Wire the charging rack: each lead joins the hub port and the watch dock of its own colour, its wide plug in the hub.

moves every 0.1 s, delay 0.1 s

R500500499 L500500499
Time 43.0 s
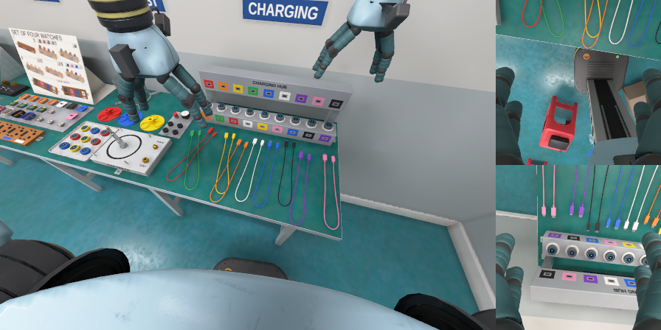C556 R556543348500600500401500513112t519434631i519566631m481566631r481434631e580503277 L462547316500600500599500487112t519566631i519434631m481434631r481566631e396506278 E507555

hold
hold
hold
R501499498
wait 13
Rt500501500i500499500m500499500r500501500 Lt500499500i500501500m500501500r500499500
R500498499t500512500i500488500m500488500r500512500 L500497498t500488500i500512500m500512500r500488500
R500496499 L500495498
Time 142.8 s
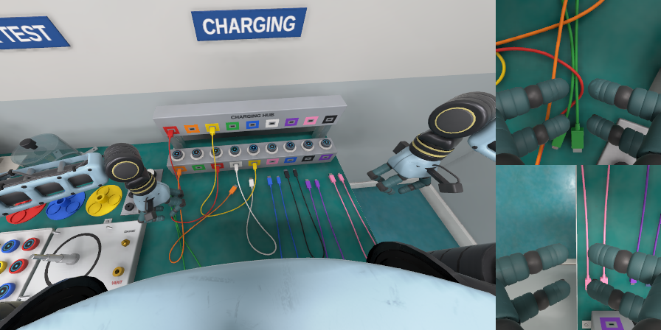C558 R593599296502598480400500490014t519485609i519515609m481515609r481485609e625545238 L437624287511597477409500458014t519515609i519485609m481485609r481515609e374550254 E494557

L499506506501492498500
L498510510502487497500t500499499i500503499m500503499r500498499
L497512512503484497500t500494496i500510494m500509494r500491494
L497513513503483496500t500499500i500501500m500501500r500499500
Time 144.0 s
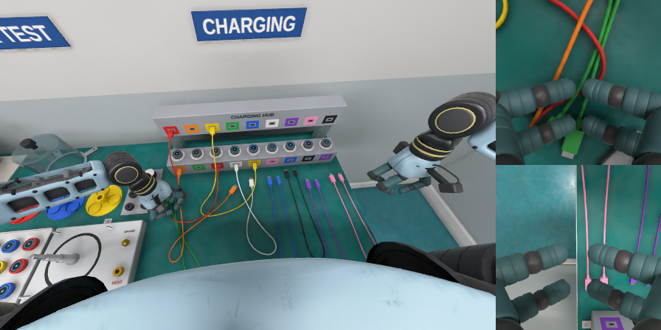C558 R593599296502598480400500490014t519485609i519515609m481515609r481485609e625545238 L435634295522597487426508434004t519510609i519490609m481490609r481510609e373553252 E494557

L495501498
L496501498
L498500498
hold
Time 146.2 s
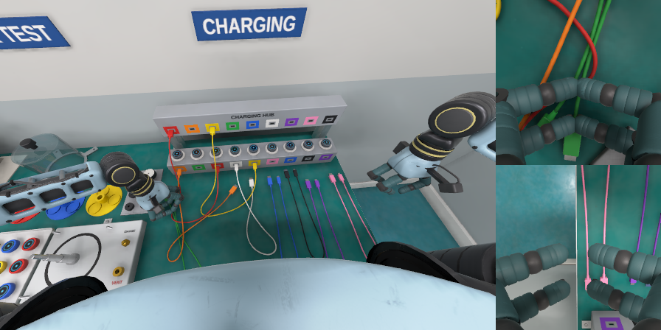C558 R593599296502598480400500490014t519485609i519515609m481515609r481485609e625545238 L434633294522597486425507434000t519504610i519494611m481491609r481503609e373552250 E494557

L502475493497502504500i500511492m500508495r500493494e499491502
L502475493497502504500t500493494i500512491m500509494r500492493
L502479494497501503500t500492494i500512490
L501487496i500513490m500510493r500491492
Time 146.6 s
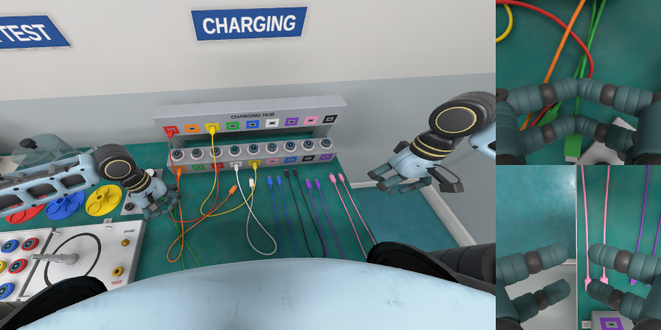C558 R593599296502598480400500490014t519485609i519515609m481515609r481485609e625545238 L435624292517597483424502435000t519504610i519494611m481492609r481503609e372549250 E494557

L500494497499500501500t500492493i500513489m500510492
Lt500491493i500514489m500511492r500490491
Li500514488
Lt500491493i500515488m500512491r500489490
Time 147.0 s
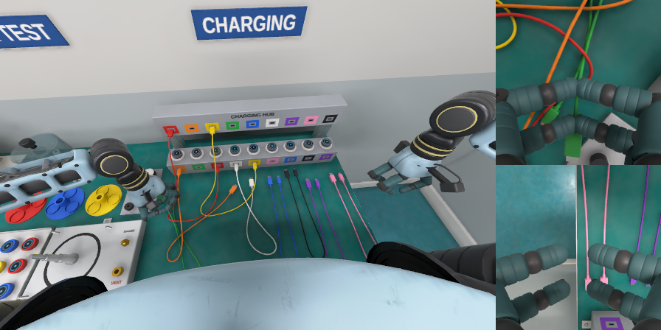C558 R593599296502598480400500490014t519485609i519515609m481515609r481485609e625545238 L435622291516597482424500435000t519504610i519494611m481492609r481503609e372548250 E494557

Lt500490492i500515487m500512490
Li500516486m500513490r500488489
Lm500513489r500487488
Lt500490491i500517485m500514489
Lt500489491i500517484m500514488r500487487
Lt500489490m500515487r500486486
Li500518483
Lt500488490m500515486r500485485
Lt500488490i500519482m500516486
Lt500488489i500519481m500516485r500484484
Lm500517485
Lt500487489i500520480m500517484r500483483
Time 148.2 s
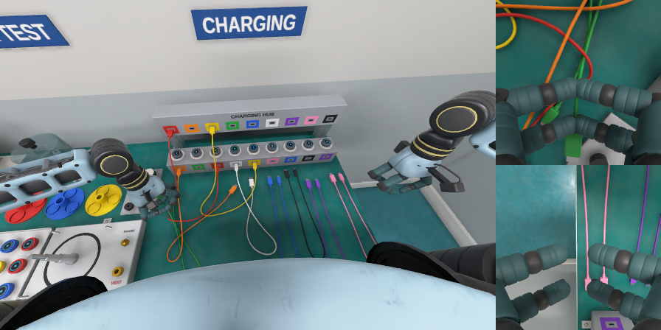C558 R593599296502598480400500490014t519485609i519515609m481515609r481485609e625545238 L435622291516597482424500435000t519503609i519494610m481492609r481503609e372548250 E494557

Lt500487488m500518483r500483482
Li500521479
Li500521478m500518482r500482481
Lt500486487m500519481r500482480
Li500522477
Li500522476m500519480r500481479
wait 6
L509493506500503500500
L519487512500505500500
L530479520500508499500
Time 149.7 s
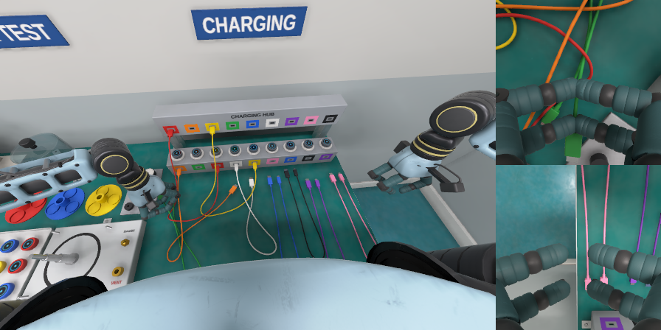C558 R593599296502598480400500490014t519485609i519515609m481515609r481485609e625545238 L437620292516597481423500436000t519503609i519494610m481492609r481502609e374548254 E494557

L537474525501510499500
L541470528501512499500
L543468529501513499500e530488549
Re500498500 L544468529501513499500e534486547
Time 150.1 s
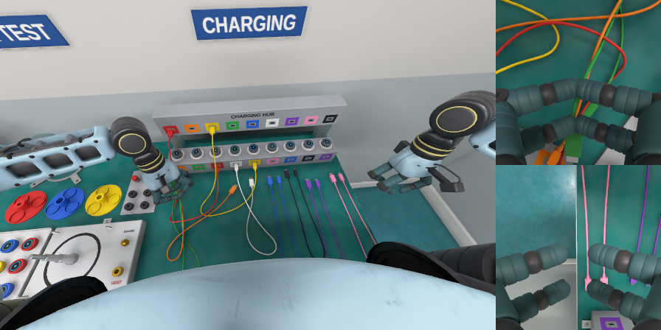C558 R593599296502598480400500490014t519485609i519515609m481515609r481485609e625545238 L449612301514597480416501446000t519503609i519494610m481492609r481502609e382546270 E494557

L544468530501513498500e537486544
L544469529501512499500
L544468530501512498500
L543468529501513498500
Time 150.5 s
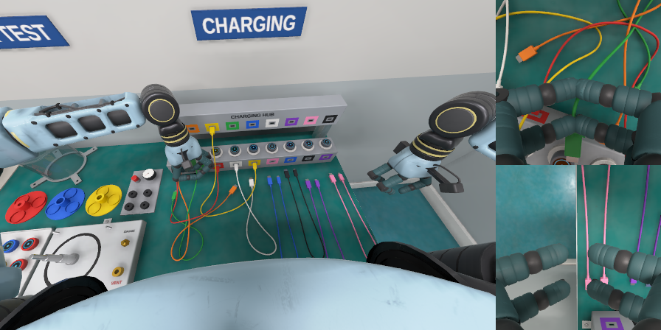C558 R593599296502598480400500490014t519485609i519515609m481515609r481485609e625545237 L464601312511597478408502460000t519503609i519494610m481492609r481502609e395541285 E494557

L543468530501513498500
L543469530502513498500
L541474529502512499500e550488522
L533492527501509499500e544495517
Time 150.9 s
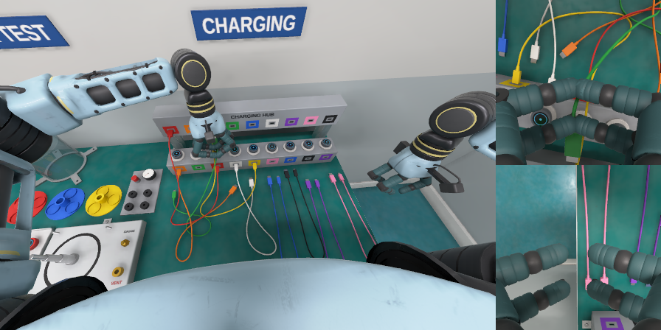C558 R593599296502598480400500490014t519485609i519515609m481515609r481485609e624545237 L480590322510597477403504475000t519503609i519494610m481492609r481502609e412538295 E494557

L522512524501506499500
L510526518501504499500
L502529512
L499521506
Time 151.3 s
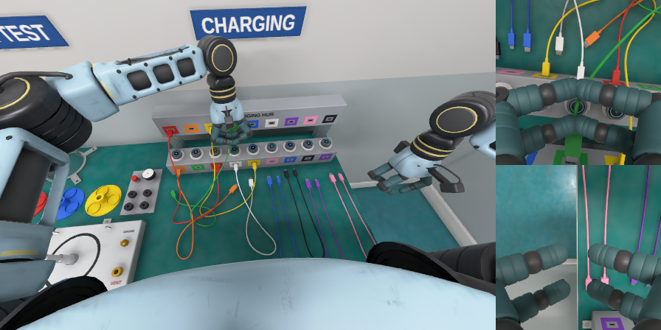C558 R593599296502598480400500490014t519485609i519515609m481515609r481485609e624545237 L487593330508597476402504483000t519503609i519494610m481492609r481502609e421540298 E494557

hold
hold
hold
L498500499
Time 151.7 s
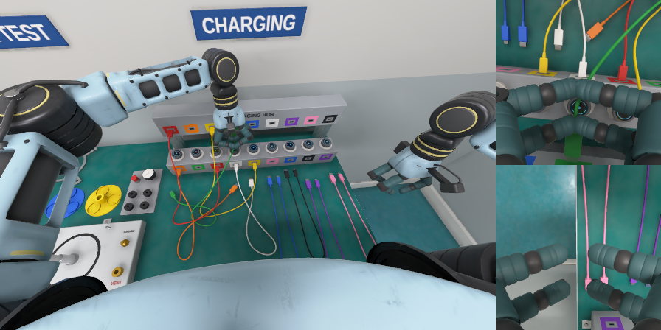C558 R593599296502598480400500490014t519485609i519515609m481515609r481485609e624545237 L488597332509597477402505483000t519503609i519494610m481492609r481502609e422541298 E494557

hold
hold
hold
hold
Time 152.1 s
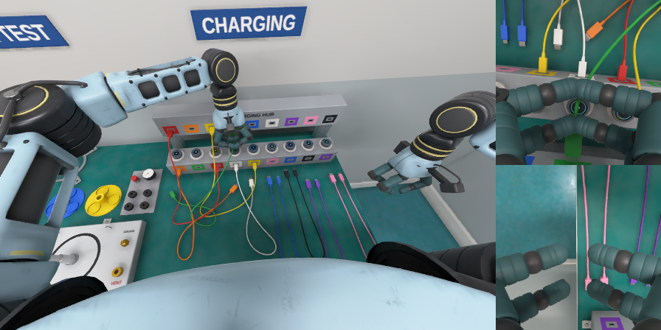C558 R593599296502598480400500490014t519485609i519515609m481515609r481485609e624545237 L487597332509597477402505483000t519503609i519494610m481492609r481502609e421541298 E494557

hold
L498499499
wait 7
L498500504501501498500
L497500509501502496500
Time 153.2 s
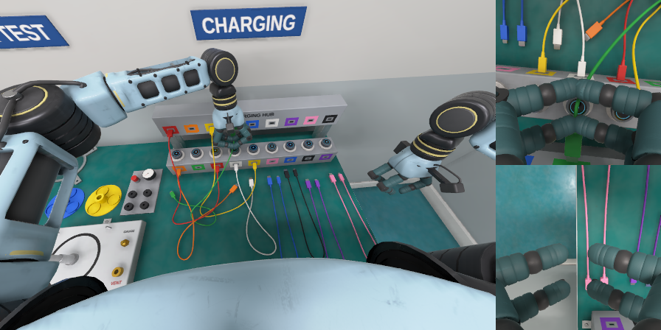C558 R593599296502598480400500490014t519485609i519515609m481515609r481485609e624545237 L487597332509597477402505483000t519503609i519494610m481492609r481502609e421541298 E494557

L497499511
L498499509
L499499507
L499499506
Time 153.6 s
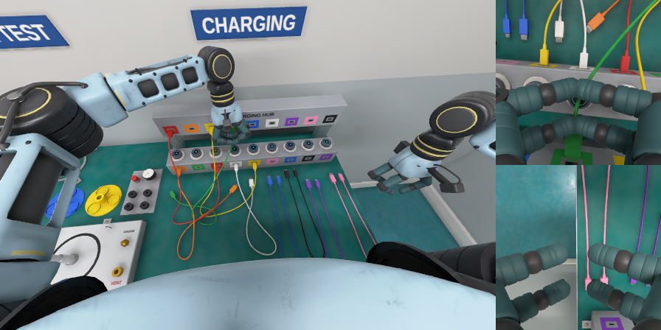C558 R593599296502598480400500490014t519485609i519515609m481515609r481485609e624545237 L487597336512597477402508485000t519503609i519494610m481492609r481502609e422542298 E494557

L498499508
L498499511
L497499514
L497500517
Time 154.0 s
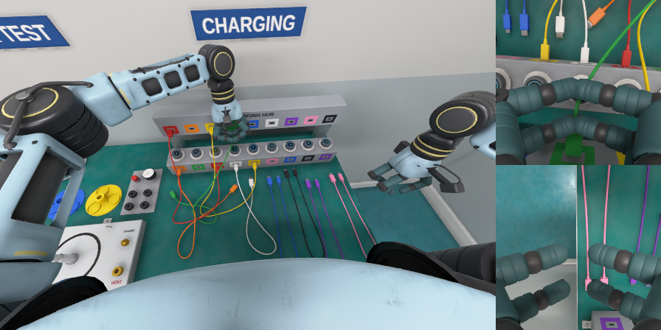C558 R593599296502598481400500490014t519485609i519515609m481515609r481485609e624545238 L486597339511597477401508485000t519503609i519494610m481492609r481503609e424543300 E494557

L497500514
Lr500481478
L498500507
L499500502m500520479
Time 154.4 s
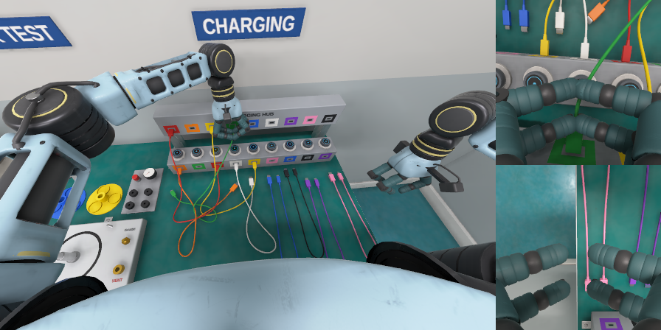C557 R593599297502598481400500490014t519485609i519515609m481515609r481485609e624545239 L486597341511597477401508485000t519503609i519494610m481492609r481503610e426543301 E494557

L499500499
L499500498
L499500498
hold
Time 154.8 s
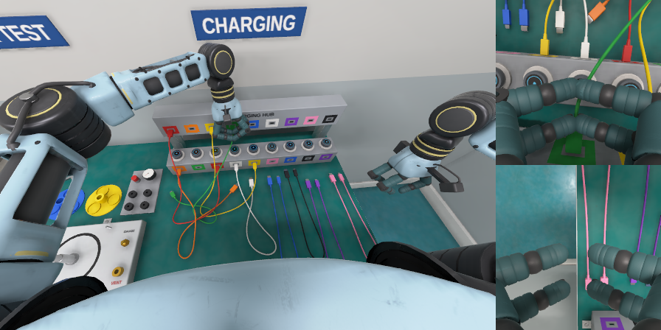C558 R593599296502598480400500490014t519485609i519515609m481515609r481485609e624545238 L486597339511597478401508485000t519503609i519494610m481492609r481503610e424543299 E494557

L499500500
L499500501
L499500502
Le504496501
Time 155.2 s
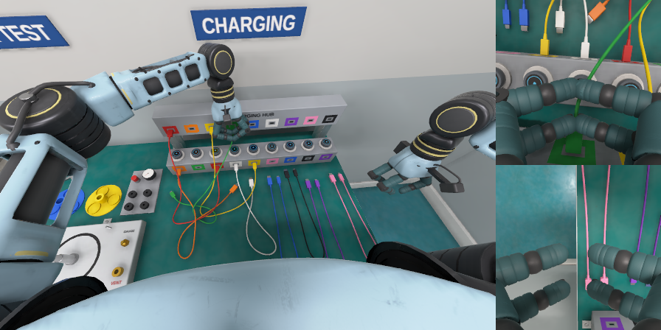C558 R593599296502598480400500490014t519485609i519515609m481515609r481485609e624545238 L486597340511597478401508485000t519503609i519494610m481492609r481503610e424543299 E494557

hold
hold
hold
hold
hold
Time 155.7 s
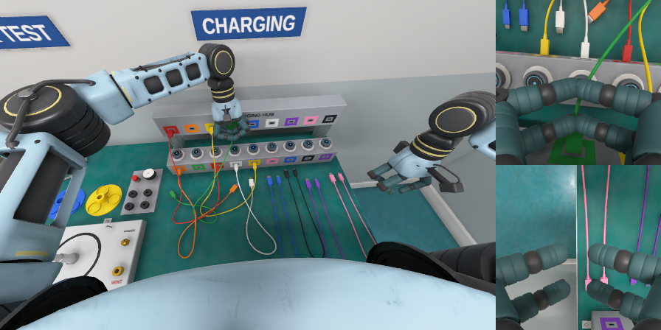C558 R593599296502598480400500490014t519485609i519515609m481515609r481485609e624545238 L486597340511597478401508485000t519503609i519494610m481492609r481503610e425542299 E494557

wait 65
Lt500491490i500517482m500515484r500486483
Lt500501497i500504493m500504494r500499493
Lt500510500i500492498m500495499r500510498
Lt500510501i500490500m500492500r500512500
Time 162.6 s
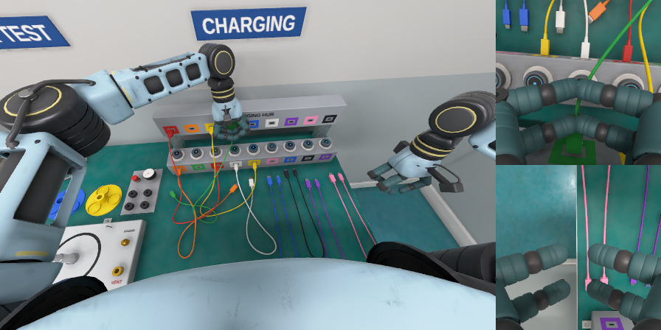C558 R593599296502598480400500490014t519485609i519515609m481515609r481485609e624545238 L487598340511597478401508485000t519506608i519494609m481492608r481504608e425542299 E494557

L498499500m500491502r500512502
Lt500504501i500495501m500492503r500510502
Lm500494502r500503500
Lr500499500
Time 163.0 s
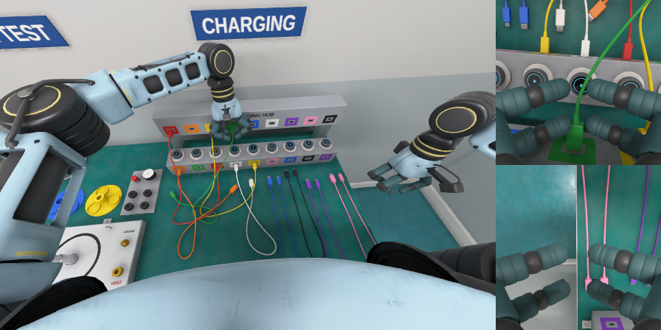C558 R593599296502598480400500490014t519485609i519515609m481515609r481485609e624545237 L486597340512597478402508485013t519515609i519485609m481484609r481517609e425542299 E494557

L499499498m500501500
hold
L499498498m500503500
L499497496
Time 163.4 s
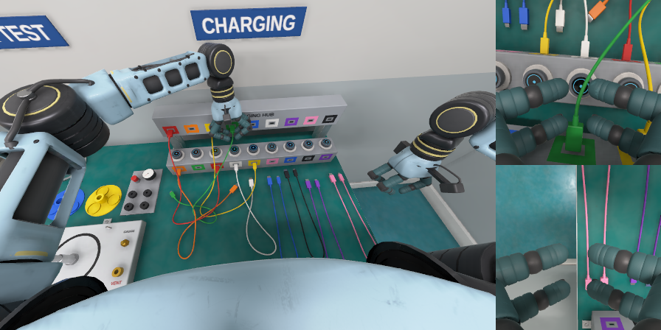C558 R593599296502598480400500490014t519485609i519515609m481515609r481485609e624545237 L486597340511597478402508485014t519515609i519485609m481484609r481515609e425542299 E494557

L498493489500499500500m500501500
L495489480500498500500
L486493471500494501500
L476500464499490501500
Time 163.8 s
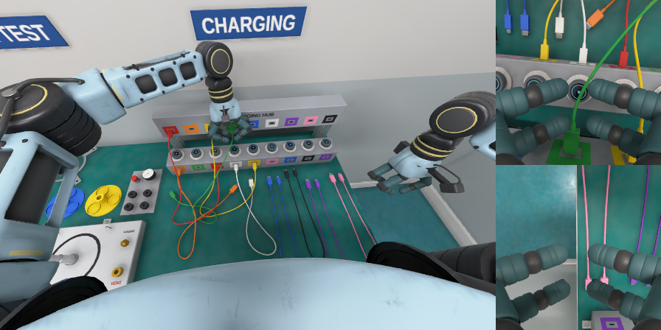C558 R593599296502598480400500490014t519485609i519515609m481515609r481485609e624545237 L485595334512597478402508482014t519515609i519485609m481485609r481515609e419540297 E494557

L467508461499487501500
L462513460499485502500
L460516461498484502500e453503473
L460518461498484502500e454503469
